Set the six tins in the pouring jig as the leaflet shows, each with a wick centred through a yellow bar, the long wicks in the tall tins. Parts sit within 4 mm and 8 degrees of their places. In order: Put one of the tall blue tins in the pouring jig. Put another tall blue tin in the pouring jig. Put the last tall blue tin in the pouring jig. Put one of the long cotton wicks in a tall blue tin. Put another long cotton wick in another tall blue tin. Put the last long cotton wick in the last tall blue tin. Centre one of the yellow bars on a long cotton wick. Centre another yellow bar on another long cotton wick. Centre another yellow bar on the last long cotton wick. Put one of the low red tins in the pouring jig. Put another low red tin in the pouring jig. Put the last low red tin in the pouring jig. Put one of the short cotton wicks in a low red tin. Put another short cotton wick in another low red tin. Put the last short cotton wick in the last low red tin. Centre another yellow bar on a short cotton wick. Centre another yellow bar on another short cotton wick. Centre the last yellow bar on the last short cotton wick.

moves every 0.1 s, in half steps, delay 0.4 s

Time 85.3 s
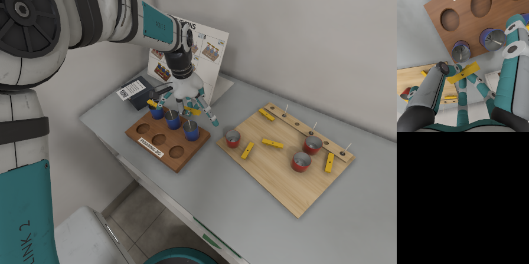C553 R470628367501600500548500588016t500484647i605465636m510513647r490513647l395466636e453512281

R469530516501512502500
R487528506501508502500
R497516500501506502500
R500506497
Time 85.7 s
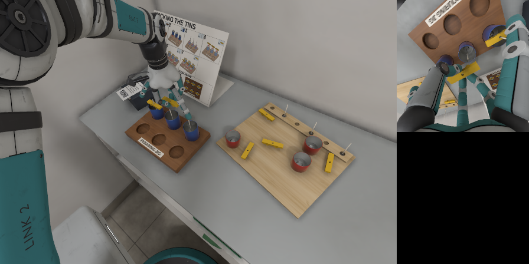C553 R455628376501600499560500580016t500484647i605465636m510513647r490513647l395466636e447517287

R500500497
hold
hold
R500498497
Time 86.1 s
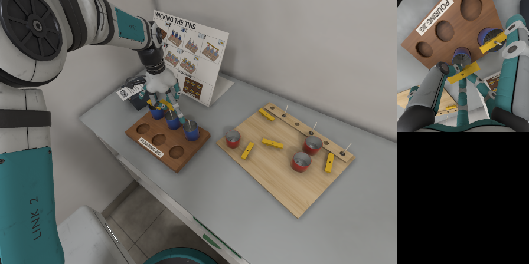C553 R453633377500600500564500577016t500484647i605465636m510513647r490513647l395466636e447519289

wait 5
R500498494
hold
hold
hold
R500514497500498500500
R502530496
